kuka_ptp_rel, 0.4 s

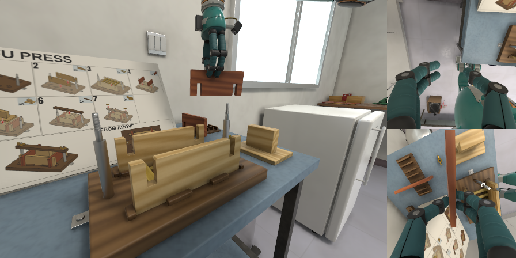R joints 105 84 -61 90 -77 106 53, 507 -358 225, -3 1 -100, -94 33 3, 5, tips 0 -10 144, 12 12 146, -12 12 146. L joints 111 85 -51 120 -61 108 -22, 375 243 274, 0 0 -100, 0 -100 0, 44, tips 0 31 146, 12 -30 147, -12 -30 147. Torso joints 419. Base. Head -36 15. Camera 176 -55 180, 78 -57 -26, -59 -81 0

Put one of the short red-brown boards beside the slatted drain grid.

R: PTP_REL {A1 1.29, A2 2.74, A3 0.99, A4 11.75, A5 5.50, A6 -2.13, A7 42.87}
R: GRIP(0.0)
L: GRIP(44.5)
